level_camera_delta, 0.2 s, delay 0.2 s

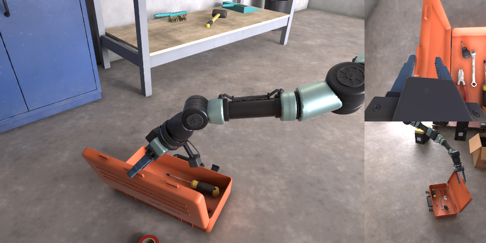R -115 517 535, -60 79 11, 46 23 86, 41. Camera 779, 0 57 82, 100 0 0

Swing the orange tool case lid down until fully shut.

R535495565492500501499
